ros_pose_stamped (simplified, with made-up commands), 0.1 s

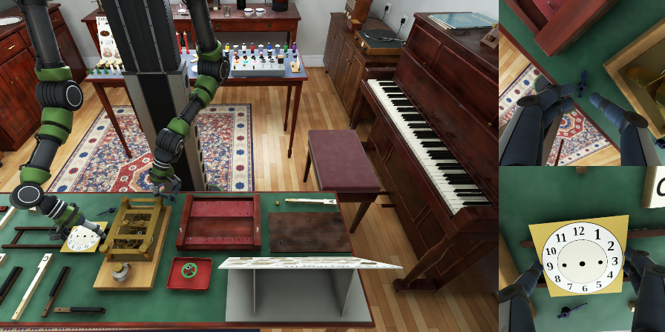R 490 -190 820, 0 0 -100, -1 -100 0, 113, tips 0 -65 146, 12 66 147, -12 66 147. L 317 83 844, -3 3 -100, 71 -71 -5, 22, tips 0 20 145, 12 -19 146, -12 -19 146. Base. Camera 980 401 1655, -71 0 -71, 1 100 -1
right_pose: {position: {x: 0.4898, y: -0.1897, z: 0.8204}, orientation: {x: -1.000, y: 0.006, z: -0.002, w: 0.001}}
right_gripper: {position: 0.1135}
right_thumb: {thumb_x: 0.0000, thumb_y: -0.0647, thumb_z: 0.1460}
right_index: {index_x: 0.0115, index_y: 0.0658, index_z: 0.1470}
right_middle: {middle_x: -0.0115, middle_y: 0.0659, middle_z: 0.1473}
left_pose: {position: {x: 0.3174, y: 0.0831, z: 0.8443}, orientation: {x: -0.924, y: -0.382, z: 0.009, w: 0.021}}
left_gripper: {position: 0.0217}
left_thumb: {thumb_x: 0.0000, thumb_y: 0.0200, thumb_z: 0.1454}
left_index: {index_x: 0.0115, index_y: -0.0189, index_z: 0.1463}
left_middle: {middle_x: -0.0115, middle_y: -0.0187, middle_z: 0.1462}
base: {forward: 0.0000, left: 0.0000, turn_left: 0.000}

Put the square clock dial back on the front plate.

right_pose: {position: {x: 0.4905, y: -0.1898, z: 0.8241}, orientation: {x: -1.000, y: 0.006, z: -0.002, w: 0.001}}
right_gripper: {position: 0.0985}
right_thumb: {thumb_x: 0.0000, thumb_y: -0.0309, thumb_z: 0.1471}
right_index: {index_x: 0.0115, index_y: 0.0369, index_z: 0.1498}
right_middle: {middle_x: -0.0115, middle_y: 0.0380, middle_z: 0.1502}
left_pose: {position: {x: 0.3174, y: 0.0831, z: 0.8444}, orientation: {x: -0.924, y: -0.381, z: 0.009, w: 0.020}}
left_gripper: {position: 0.0219}
left_thumb: {thumb_x: 0.0000, thumb_y: 0.0206, thumb_z: 0.1448}
left_index: {index_x: 0.0115, index_y: -0.0183, index_z: 0.1463}
left_middle: {middle_x: -0.0115, middle_y: -0.0188, middle_z: 0.1462}
base: {forward: 0.0000, left: 0.0001, turn_left: 0.000}
